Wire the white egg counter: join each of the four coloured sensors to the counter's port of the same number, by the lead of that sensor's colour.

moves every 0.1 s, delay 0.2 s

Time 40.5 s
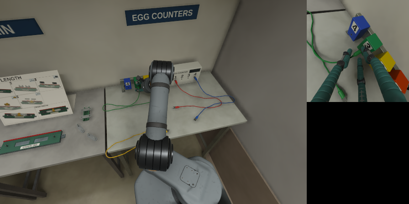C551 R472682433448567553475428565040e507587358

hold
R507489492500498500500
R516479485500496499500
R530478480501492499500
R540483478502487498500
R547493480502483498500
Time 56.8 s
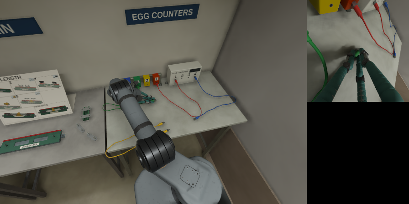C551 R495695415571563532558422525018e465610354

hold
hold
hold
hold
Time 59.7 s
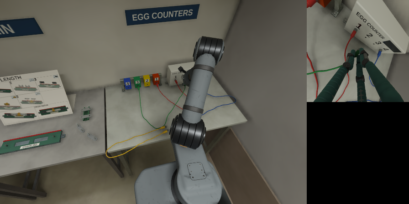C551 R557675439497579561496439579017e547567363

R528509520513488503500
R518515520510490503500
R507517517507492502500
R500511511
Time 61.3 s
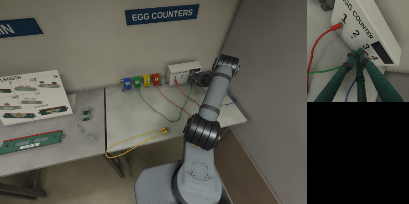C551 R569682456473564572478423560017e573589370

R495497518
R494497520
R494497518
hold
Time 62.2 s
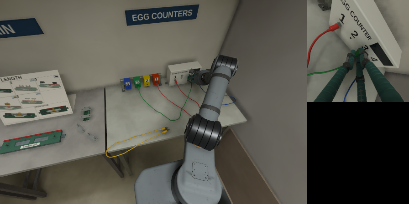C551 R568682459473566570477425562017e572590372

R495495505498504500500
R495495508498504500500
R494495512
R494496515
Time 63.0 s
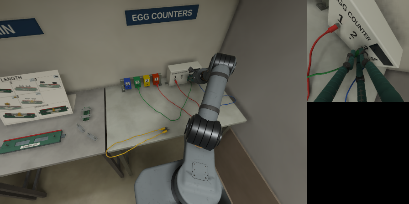C551 R568681460477570567479429567017e569588373

hold
hold
R495497514
R498498506
R499499503
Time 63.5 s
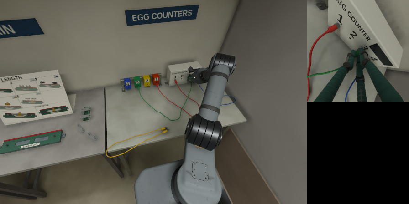C551 R568681460478571567479430568017e569588373

R500500500
R501500500
hold
hold
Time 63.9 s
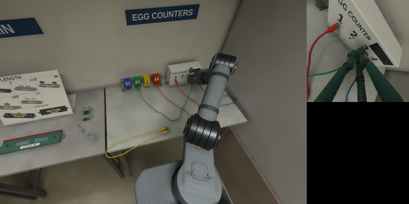C551 R569681458477568569480427565017e570588370

hold
R501499500500500500519
hold
hold
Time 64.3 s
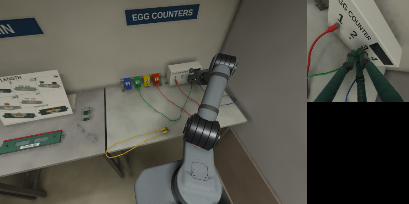C551 R569681458477568570480427565017e570588370

hold
hold
hold
hold
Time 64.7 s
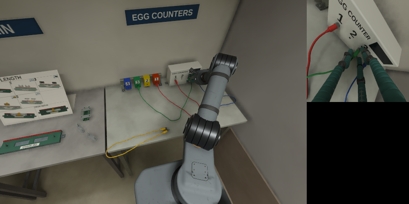C551 R569681458477568570480427565035e570588370

hold
R502494494
R504486488
R505477483
R505473482
R504476487
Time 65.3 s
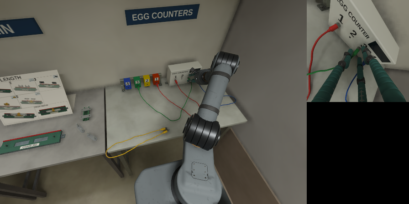C551 R570678455477568570480426565036e571584368

R502482493
R501490498
R500497500
hold
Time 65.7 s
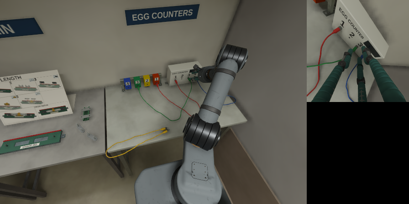C551 R572668450477568570480426565036e571575363

hold
R500498500
R500492500e503492500
R500485500e503484500
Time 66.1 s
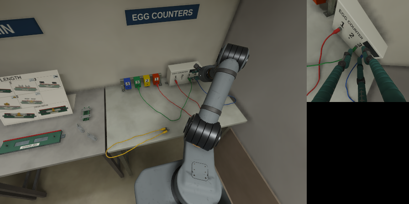C551 R572667450477568570480427565036e571574363

R501479499e501479500
R500475499e499476499
R499474500e499475499
R499476500e500477499
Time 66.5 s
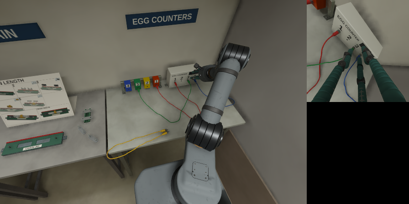C551 R572666449477568570480426565036e571575362

R500480500e500480500
R501481500e500481500
R500482501e501482501
R500481500e500481500
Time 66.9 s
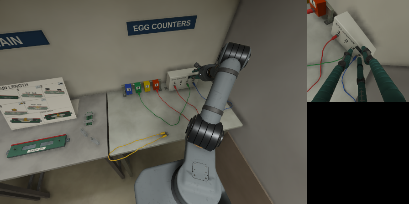C551 R572665449477568570480427565036e571573362

R500483500e500482501
R500489500e501487502
Re501495502
hold
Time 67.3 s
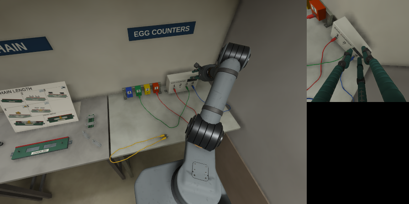C551 R572667450477568570480427565036e572573363

hold
hold
hold
R493504489497503499506
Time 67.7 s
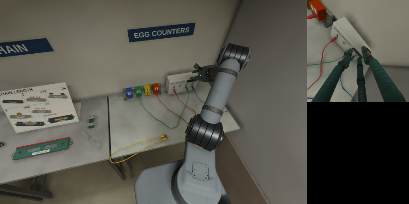C551 R572667450477568570480427565036e572574363

R485509479493507498500
R478512472490511497500
R477514468488513497500
R477514467487513498500
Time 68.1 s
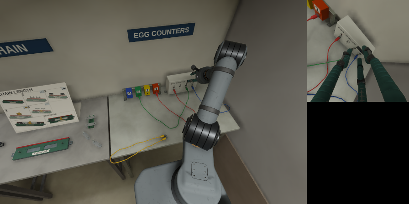C551 R566670442485574566485433572042e563569362

R479514467486513498500
R480514468486514499500
R479513469487515499500
R478513469488515500500
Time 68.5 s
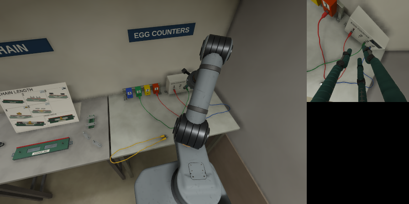C551 R558675430497584554497446584042e552565360

R478513469489515501500
R479513468490516501500
R478513468491516501500
R477513468493517501500
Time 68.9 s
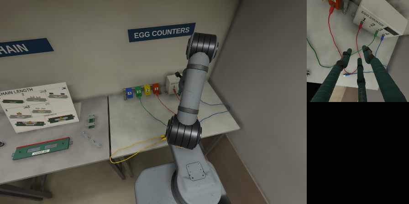C551 R550681416507592539518461590042e539562359

R477514469495518501500
R476513469498518500500
R477512469500517499500
R479511469501517498500
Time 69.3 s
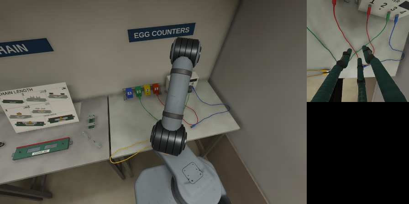C551 R540687403513595528542469585042e526565356

R480511471503517497500
R480511472504516495500
R480511471505516494500
R480511471506516492500
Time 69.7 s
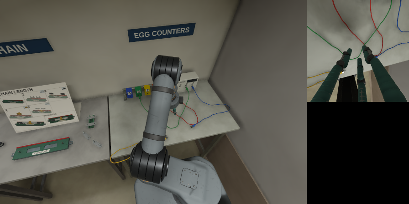C551 R531692389522594526561466571042e510572342

R481511472506515491500e469522469
R481510473506514490500e468520478
R481511474507514489500e465518486
R480511472506514488500e461521493
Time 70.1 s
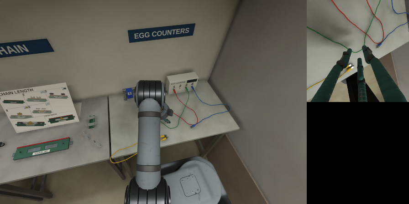C551 R522698377538588527572453552042e497583326

R478510472506513488500e458521497
R479515471505513488500e456527504
R482520472505514488500e456533506
R489525479504512489500
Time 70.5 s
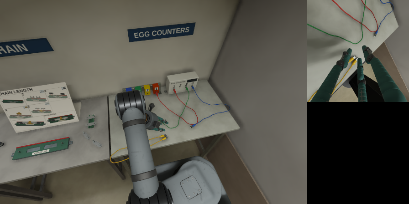C551 R514702364558577526571437532042e481591321

R495526488502508492500
R500518495501504496500
R501507499500502499500
R500501500
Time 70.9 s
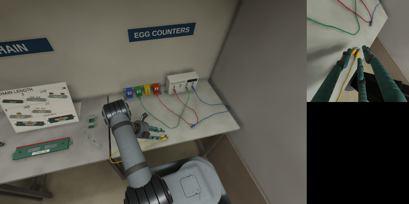C551 R510712356572567520564426518042e466606323

hold
hold
hold
R508501508500498500492
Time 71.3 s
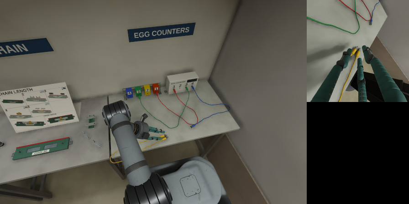C551 R509713356572567519564425517042e465609324

R514504515500497500500
R513509513
R508513506500499500500
R504511501
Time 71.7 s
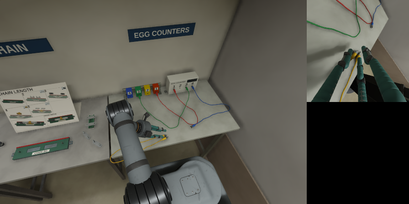C551 R513714361572567521564425519034e468610326

R501507498
R501505496
R502506494
R503506493
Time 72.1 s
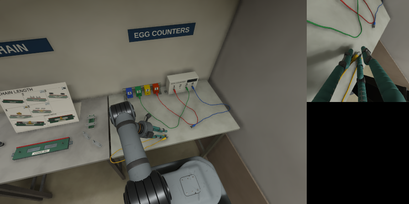C551 R515718361572566521563425519033e469614328

R503504492
R503502493
R502501496
R497501498
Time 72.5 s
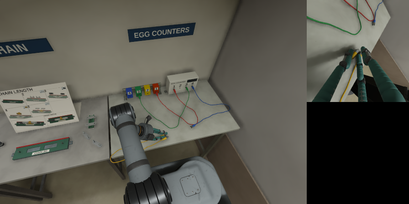C551 R516720358572566521564425519031e469615327

R493501500
R491500501
R492500502
R495502502
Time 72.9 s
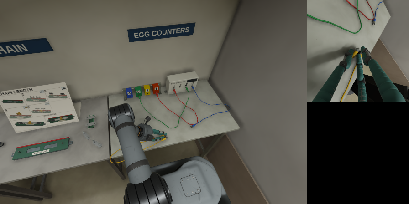C551 R514720357572566521564425519031e468615326

R499504501500500500466
R500504500e502504497
R501504499
hold
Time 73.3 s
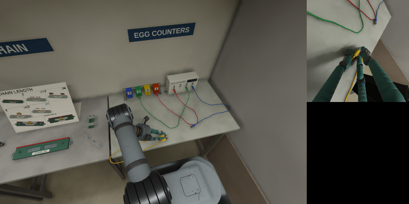C551 R512721358572566521564425519029e467616326

hold
hold
hold
hold
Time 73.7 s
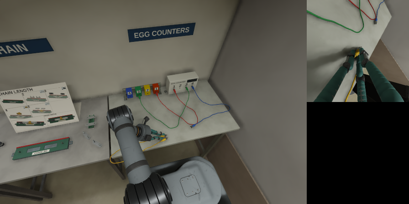C551 R512721358572566522564425519017e467617325

hold
hold
hold
hold
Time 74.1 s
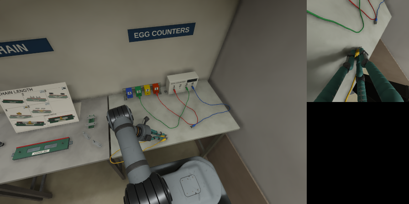C551 R512721358572566522563425519017e467617325

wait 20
R501487500500497500500
R500473502499492499500
R498465507499488498500
R497465513499485497500
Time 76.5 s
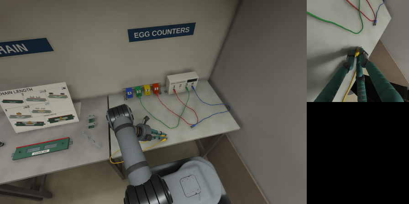C551 R512718358571567524563425522017e467615324

R494473523499483497500
R491483530498482497500
R491492533498482497500
R491497533499482498500
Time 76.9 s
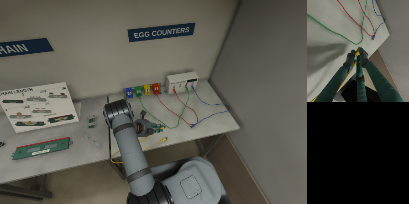C551 R510704366565565539553424537017e469602320

R491498532500482498500
R490498531499482498500
R490498530499482498500
R491498530499482498500
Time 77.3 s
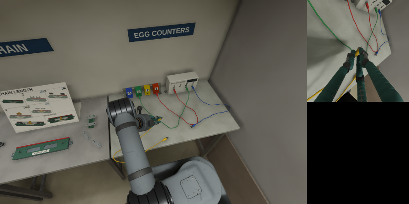C551 R506703379556563554538423551017e471601321

R491498530499482499500
R491498530499482499500
R491498530499482498500
R490499531499482498500
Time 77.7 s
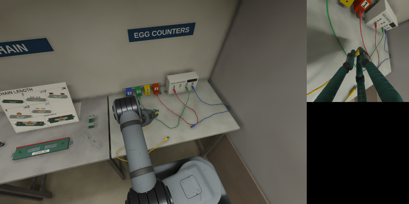C551 R501701394540563567518423561017e478601324

R490499531499482498500
R490498531499482499500
R490498533499481499500
R489500535498481499500
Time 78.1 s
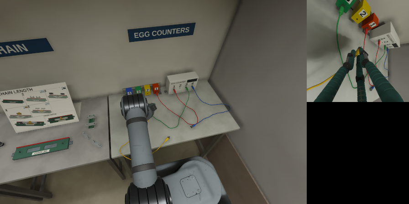C551 R497701408523563574498424565016e484601329

R489505536498482499500
R489509536499483499500
R491515529500486499500
R493516521500489499500
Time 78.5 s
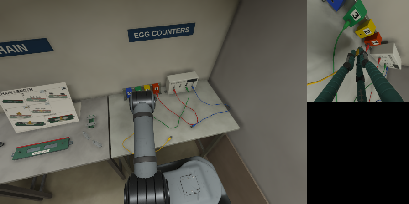C551 R492703423505564576478426564016e490605336

R496510511500494500500
R499504503
R500500500
hold
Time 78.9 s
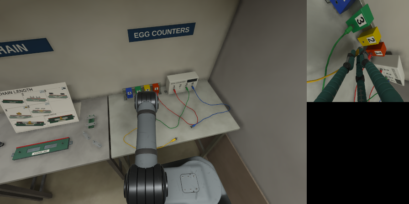C551 R490707429498565576471427561016e493611339

hold
R499500505
R497500509
R496500511
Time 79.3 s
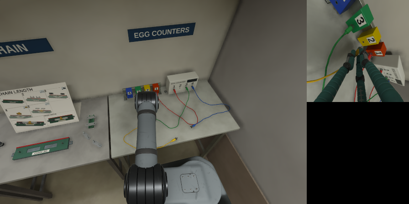C551 R490707429498565576471427561016e493611340

R496500512500499500500
R497500511
R498500509
R498499509
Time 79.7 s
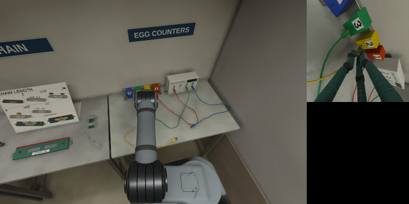C551 R489707434498565576471427561016e492612342

R497497512
R497496515
R496496517
R497497516e498497515
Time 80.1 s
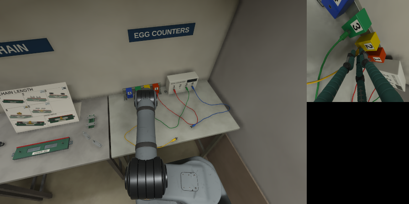C551 R488707437498566575471428563016e491613346

R497496514
hold
hold
hold
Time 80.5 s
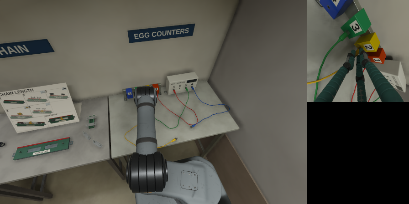C551 R487709438498567574471429564016e491612349

R498497508
R499498503
R500498500
R501498497
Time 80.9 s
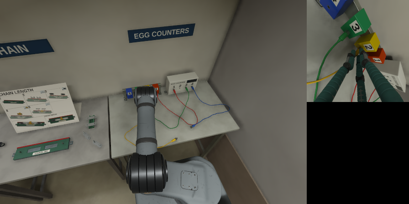C551 R487708437498566575471428563016e491612348

R501498497
hold
hold
hold
